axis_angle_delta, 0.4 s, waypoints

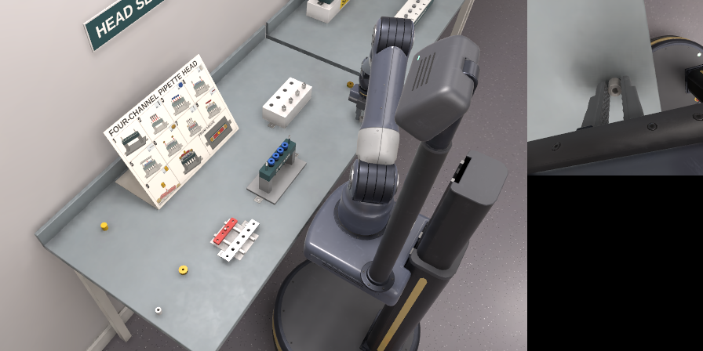R 256 -420 19, 0 0 -100, -100 0 0, 17. Base. Camera -111 793 1262, 33 -51 -79, -84 -55 1

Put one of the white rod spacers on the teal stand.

position: 0.3 0.7 0.8; gripper: 1.0
base: 0.0 0.0 0.0
